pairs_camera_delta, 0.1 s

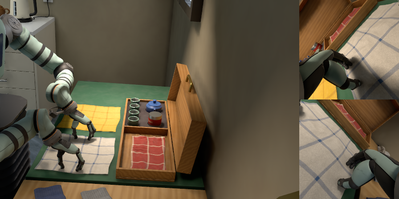R -275 232 1151, -7 91 40, 100 8 1, 40, tips 12 13 104, 18 65 105, 3 66 105. L -269 150 1340, -7 92 39, -100 -7 -1, 41, tips 12 -13 105, 18 -66 105, 3 -66 105. Base. Camera 1483, 8 -91 -40

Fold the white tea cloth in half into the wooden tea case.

R: position x=+0 y=+2 z=+1 rotation rx=+0.0 ry=-0.1 rz=+0.1 grip=+1 thumb thumb_x=+1 thumb_y=-1 thumb_z=+0 index index_x=+0 index_y=+0 index_z=+0 middle middle_x=-1 middle_y=+0 middle_z=+1 | L: position x=+0 y=+2 z=+1 rotation rx=+0.0 ry=+0.0 rz=+0.1 grip=-2 thumb thumb_x=+1 thumb_y=-1 thumb_z=+0 index index_x=+0 index_y=+1 index_z=+0 middle middle_x=+1 middle_y=+1 middle_z=+1 | base forward=+0 left=+0 turn_left=+0.0
